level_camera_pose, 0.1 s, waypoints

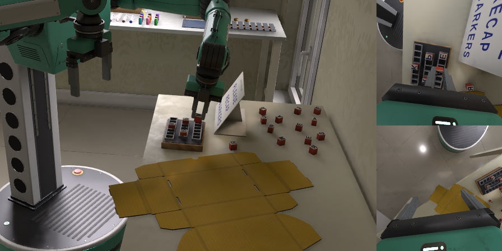R -207 480 1107, 0 100 0, 47 0 88, 110. L 69 675 1356, -12 98 17, 99 13 -8, 19. Base. Camera 754, 3 47 88, 100 -6 0
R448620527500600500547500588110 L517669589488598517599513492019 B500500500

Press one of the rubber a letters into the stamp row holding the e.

L517668589488598517599513493000
